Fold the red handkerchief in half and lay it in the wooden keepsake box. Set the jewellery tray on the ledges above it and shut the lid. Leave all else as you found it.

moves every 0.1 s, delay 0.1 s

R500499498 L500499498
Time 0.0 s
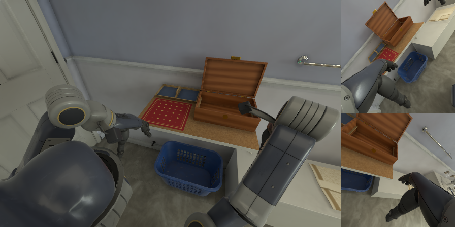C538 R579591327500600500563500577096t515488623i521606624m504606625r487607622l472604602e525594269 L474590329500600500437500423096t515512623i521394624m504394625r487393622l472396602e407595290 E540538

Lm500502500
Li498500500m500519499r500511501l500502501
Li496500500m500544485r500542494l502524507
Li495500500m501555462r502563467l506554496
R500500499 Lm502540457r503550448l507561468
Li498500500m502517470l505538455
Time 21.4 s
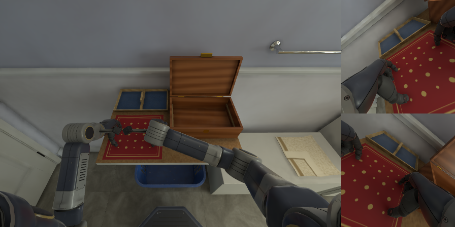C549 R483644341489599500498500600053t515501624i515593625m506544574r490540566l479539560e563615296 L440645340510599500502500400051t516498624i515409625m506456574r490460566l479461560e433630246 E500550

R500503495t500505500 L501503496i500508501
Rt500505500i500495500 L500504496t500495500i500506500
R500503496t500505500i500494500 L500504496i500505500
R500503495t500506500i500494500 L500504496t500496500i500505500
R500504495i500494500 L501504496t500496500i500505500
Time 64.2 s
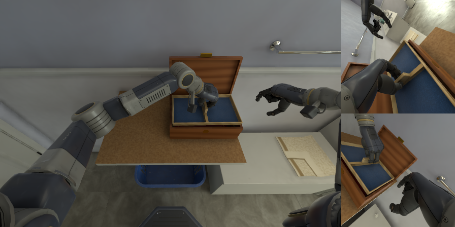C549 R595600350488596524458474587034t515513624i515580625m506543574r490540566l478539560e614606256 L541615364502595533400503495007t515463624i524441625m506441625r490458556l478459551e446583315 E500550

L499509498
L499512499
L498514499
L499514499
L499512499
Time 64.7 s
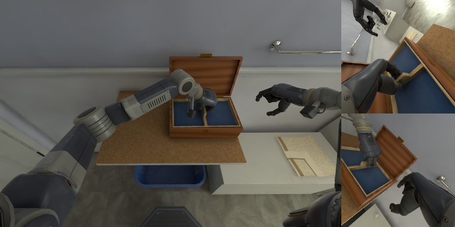C549 R595600350488596524458474587034t515513624i515580625m506543574r490540566l478539560e614606256 L541622364501595532400503495007t515463624i524441625m506441625r490458556l478459551e446586314 E500550

L499510498500500500500
L499507499
L499503499
hold
hold
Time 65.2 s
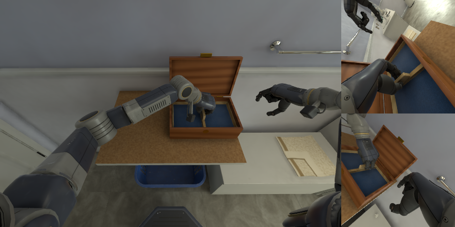C549 R595600350488596524458474587034t515513624i515580625m506543574r490540566l478539560e614606256 L541627364501595532400503495007t515463624i524442625m506441625r490458556l478459551e447589313 E500550

hold
R490490507499502500500 Lt502487496i499507498m499505498
R480480516498504501500e511481521 Lt501496499i500502500m500502500
R473473522497506502500 Lt500501500i500499500m500499500
R470470524497507502500 L498498499t500502500i500498500m500498500
R469469525498507502500 L498486497t500503500i500497500m500497500e499491504
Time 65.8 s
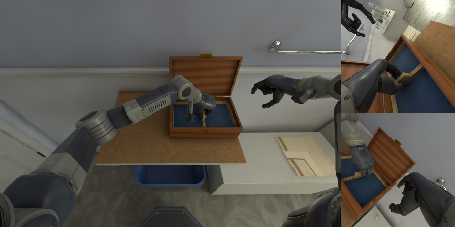C549 R588593356488597521463476590034t515513624i515580625m506543574r490540566l478539560e617599265 L541627364501595532400503495009t515464625i524441626m506440625r490458556l478459551e446589313 E500550

R470469525498508503500 L498472494t500504500i500496500m500496500e497485506
R470468525498508503500 L492465491500499499500t500512500i500489500m500488500r500500503l500500503
R469468525498507502500 L484467490498498498500t500514500i500488500m500488500r500501504l500501503
R469469525498507502500 L472475492495495495500m500492500r500502507l501502506
R469470525498507502500 L462485492492491493500
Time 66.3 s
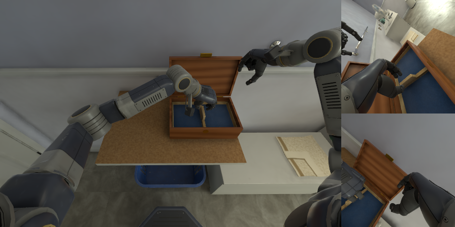C549 R571576370486597518477479595034t515513624i515580625m506543574r490540566l478539560e616582286 L538614361502595532400504494032t515475625i524430626m506428625r490458559l478459553e442584315 E500550

R468474527498508502500 L456492492491489491500r500501505l500500503e461514485
R468479528498507502500e478472531 L453494491490489491500r500500502l500500502
R470489526499504502500e478480525 L452495491490490491500r500500502
R474497525e479489520 L452495491490490491500
R476505525e479494518 L452496491491490492500l500500501
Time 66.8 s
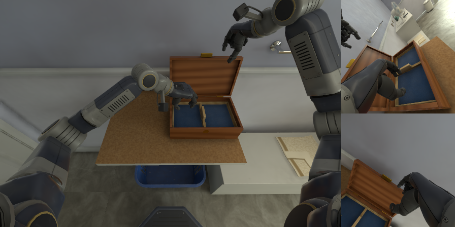C549 R555564385484598515489483598034t515513624i515580625m506543574r490540566l478539560e606567303 L516609356514598517405518473040t515481625i524426626m506426625r490460565l479461559e422592304 E500550

R477509524 L452496491491489492500
R480509521 L452496492490489491500
R484507517 L452496492490490491500
R491504509 L452496491490490492500
R497501502 L454496491491490492500e486510470
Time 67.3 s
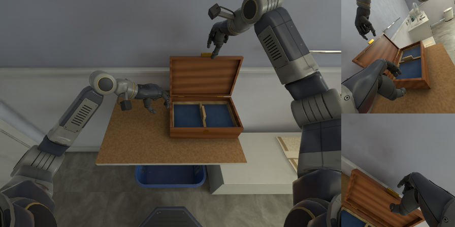C549 R543568397484598515489483598034t515513624i515580625m506543574r490540566l478539560e595564311 L490606351529596505417527451040t515481625i524426626m506426625r490460566l478461559e408602286 E500550

L462496492492492493500e489507476
L473498494494494495500e493504484
L486499497e497502493
L495500499499499500500
L500500500
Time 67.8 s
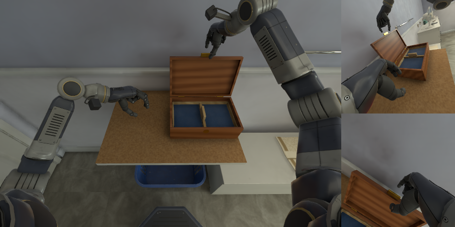C549 R542568398484598516489483598034t515513624i515580625m506543574r490540566l478539560e594564312 L472605347539592498428530437040t515481625i524426626m506426625r490460566l478461560e403606274 E500550

hold
hold
hold
R500499498
R501499498
hold
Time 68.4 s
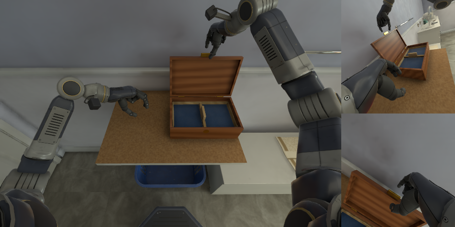C549 R542568398484597516489483598034t515513624i515580625m506543574r490540566l478539560e594565312 L472605347539592498428529437040t515481625i524426626m506426625r490460566l478461560e403606274 E500550

hold
hold
Re496503502
Re491510504
Re487515505
Re484516506
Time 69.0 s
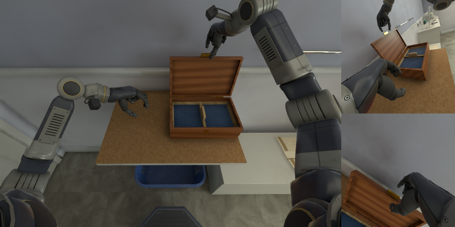C549 R542568398484597516489482598034t515513624i515580625m506543574r490540566l478539560e593567312 L472605347539592498428529437040t515481625i524426626m506426625r490460566l478461560e403606274 E500550

Re483514506
R500507497
R500514495 L501500499
R501516495
R501513494
